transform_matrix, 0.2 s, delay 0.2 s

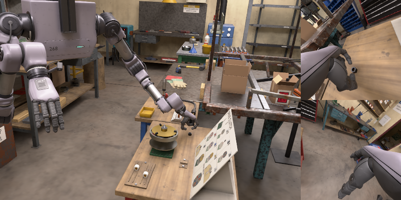R 476 -198 399, 0 0 -100, 100 0 0, 96, tips 15 -12 123, 26 105 124, 5 106 125, -16 106 122, -40 102 103. L 259 641 42, 0 -1 -100, -22 -98 1, 16, tips 16 -24 109, 23 -68 110, 5 -43 75, -11 -40 66, -27 -38 59. Base. Camera 1278 -399 778, -75 55 -36, 58 82 4
right matrix: 0.000 1.000 0.002 0.476 1.000 0.000 0.000 -0.198 0.000 0.002 -1.000 0.399; gripper: 0.096; thumb: 0.015 -0.012 0.123; index: 0.026 0.105 0.124; middle: 0.005 0.106 0.125; ring: -0.016 0.106 0.122; little: -0.040 0.102 0.103
left matrix: 0.976 -0.219 0.003 0.259 -0.219 -0.976 -0.006 0.641 0.004 0.005 -1.000 0.042; gripper: 0.016; thumb: 0.016 -0.024 0.109; index: 0.023 -0.068 0.110; middle: 0.005 -0.043 0.075; ring: -0.011 -0.040 0.066; little: -0.027 -0.038 0.059
base: 0.000 0.000 0.000

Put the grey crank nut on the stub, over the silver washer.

right matrix: 0.000 1.000 0.001 0.476 1.000 0.000 0.000 -0.198 0.000 0.001 -1.000 0.399
left matrix: 0.987 -0.162 0.000 0.255 -0.162 -0.987 -0.001 0.659 0.000 0.001 -1.000 0.029; gripper: 0.017; thumb: 0.016 -0.024 0.108; little: -0.027 -0.037 0.059
